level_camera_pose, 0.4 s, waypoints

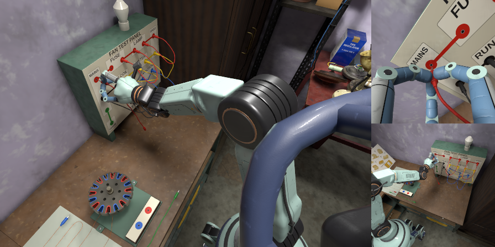R -267 487 577, -87 11 48, 18 98 10, 6, tips 0 -10 129, 11 3 132, -11 3 132. Base. Camera 852, 4 77 63, 100 -5 0
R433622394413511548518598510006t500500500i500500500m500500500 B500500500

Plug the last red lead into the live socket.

R433622394413511548518598510000t500504498i486495490m514495490
